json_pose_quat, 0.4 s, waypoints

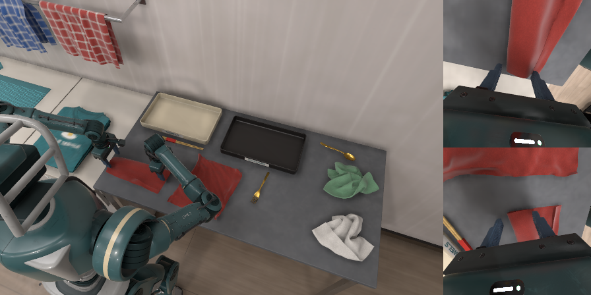R 423 -72 33, 1 -1 -100, -100 0 -1, 62. L 403 177 36, 0 0 -100, -100 -1 0, 62. Base. Camera -62 -529 1122, 52 21 -83, 34 -94 -3
{"right": {"position": [0.423, -0.072, 0.033], "rotation": [0.001, 0.707, -0.707, 0.008], "gripper": 0.062}, "left": {"position": [0.403, 0.177, 0.036], "rotation": [0.002, -0.711, 0.703, 0.000], "gripper": 0.062}, "base": [0.000, 0.000, 0.000]}

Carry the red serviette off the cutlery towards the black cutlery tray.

{"right": {"position": [0.423, -0.072, 0.013]}, "left": {"position": [0.404, 0.177, 0.015]}}
